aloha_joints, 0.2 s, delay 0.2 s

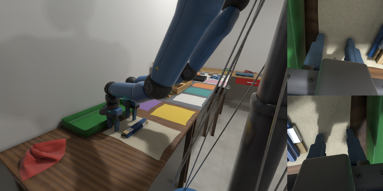R joints -19 20 61 0 -80 -71, 518 -65 17, 0 0 -100, 100 0 0, 40. L joints -15 18 63 0 -81 -75, 518 93 16, 0 -1 -100, -100 0 0, 40. Torso joints 776. Base. Camera -2 626 456, 50 -80 -32, -84 -54 4
[-0.270, 0.315, 1.094, 0.005, -1.410, -1.302, 0.42, -0.331, 0.341, 1.060, 0.002, -1.402, -1.236, 0.43, 0.776, 0.000, 0.000, 0.000]

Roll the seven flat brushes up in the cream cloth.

[-0.269, 0.325, 1.061, 0.006, -1.387, -1.303, 0.42, -0.329, 0.350, 1.024, 0.002, -1.376, -1.238, 0.43, 0.776, 0.000, 0.000, 0.000]
